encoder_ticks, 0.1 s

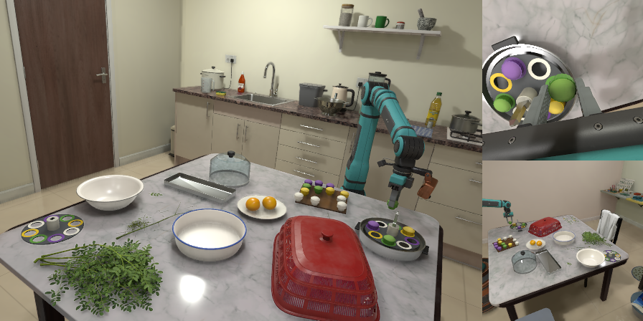R joints -46 -5 113 0 73 -56, 426 383 129, 0 0 -100, -98 -22 0, 39. Base. Camera 1602 875 654, -59 -73 -34, -79 60 9
1519,1989,3330,2047,2874,1409,39,0,0,2048

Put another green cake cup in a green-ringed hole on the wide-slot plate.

1507,2032,3315,2051,2841,1360,37,0,0,2048
